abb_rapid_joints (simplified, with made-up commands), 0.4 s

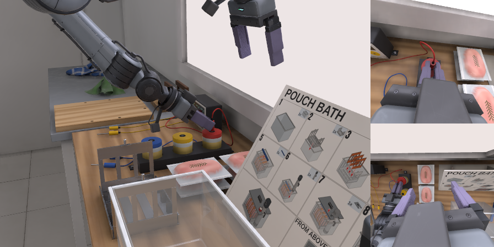R joints -32 4 -4 133 1 -86 4, 306 -235 1128, 28 0 -96, 0 -100 0, 94. L joints -16 -1 -45 65 30 0 7, 315 -16 898, 77 -21 -60, -27 -96 -1, 13. Torso joints 748. Base. Camera -232 -859 1274, 46 82 -35, 87 -50 -2
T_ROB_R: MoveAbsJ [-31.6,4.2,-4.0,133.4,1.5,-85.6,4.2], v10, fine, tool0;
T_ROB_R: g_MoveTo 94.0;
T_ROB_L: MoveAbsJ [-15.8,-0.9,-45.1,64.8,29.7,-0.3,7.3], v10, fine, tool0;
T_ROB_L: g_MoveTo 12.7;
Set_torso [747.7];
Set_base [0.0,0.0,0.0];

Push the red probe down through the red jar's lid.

T_ROB_R: MoveAbsJ [-31.7,4.2,-4.0,133.6,1.5,-85.7,4.3], v10, fine, tool0;
T_ROB_L: MoveAbsJ [-15.7,-1.1,-44.8,64.0,29.4,-1.2,7.3], v30, fine, tool0;
T_ROB_L: g_MoveTo 0.0;
